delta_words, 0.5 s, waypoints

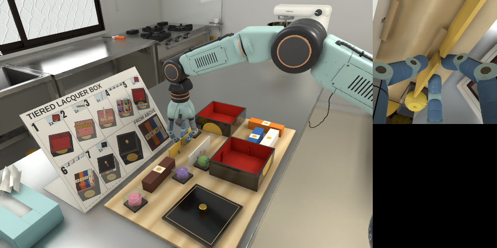R -34 505 780, 0 100 1, -84 0 54, 20, tips 0 -18 147, 16 9 147, -16 9 147. Base. Camera 553, -2 50 87, 100 4 0

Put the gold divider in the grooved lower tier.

R right 0 close 20t500510500i491495499m509495499 B500500500
